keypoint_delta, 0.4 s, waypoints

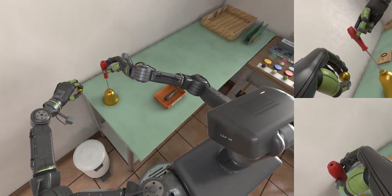R -167 584 582, -89 46 -2, -3 0 100, 21, tips 15 28 124, 24 65 126, 6 63 125, -10 42 56, -22 42 51. L -285 643 480, 21 74 64, -21 68 -70, 18, tips 15 -30 124, 21 -63 125, 4 -63 125, -13 -57 122, -28 -59 109. Base. Camera 855, 6 82 57, 100 -7 0

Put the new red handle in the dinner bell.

R500508500500500515501500485t501514496i499491498m500495498r499501500l501499501 L500500500503490511497510489t500492498i500504499m501503499r500500500l500500500
